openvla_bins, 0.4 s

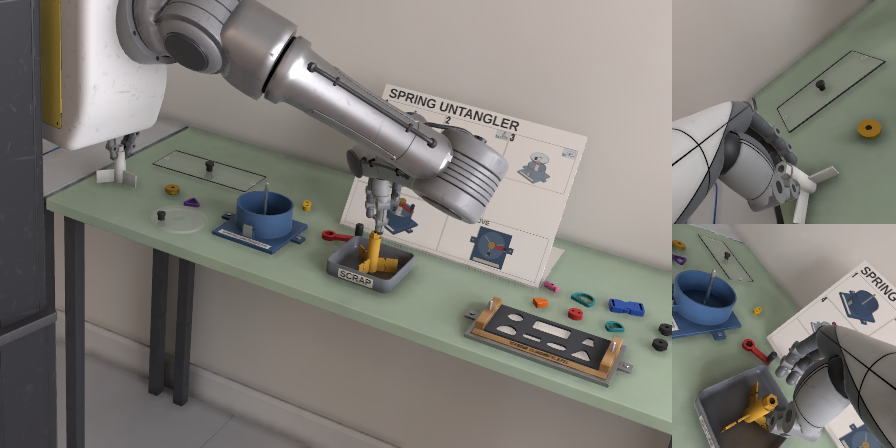R 75 -10 1874, -11 88 47, -6 -48 88, 42, tips 14 22 134, 26 80 135, 7 80 135, -11 44 71. L -446 -154 2126, -11 89 45, -44 36 -82, 16, tips 15 -30 134, 26 -61 136, 7 -63 135, -11 -44 71. Base. Camera 930, 11 -89 -45

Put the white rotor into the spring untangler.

128 128 128 128 128 128 104 128 128 128 128 128 128 128 128 128 128 128 128 131 106 117 128 128 128 0 128 122 126 127 132 127 128 132 127 128 128 124 128 128 128
